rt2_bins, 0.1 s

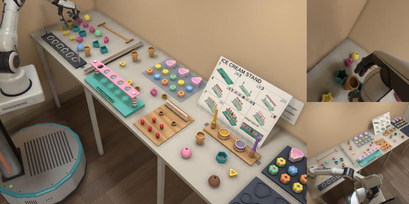R 523 628 85, 0 1 -100, 96 27 0, 63, tips 21 24 176, 34 108 178, 9 108 178, -14 57 94, -30 55 85. Base. Camera 219 -1466 1204, 31 64 -70, 90 -43 0

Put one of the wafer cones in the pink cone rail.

0 128 128 125 128 128 128 150 128 128 128 128 127 128 128 128 128 128 128 128 128 128 128 128 128 128
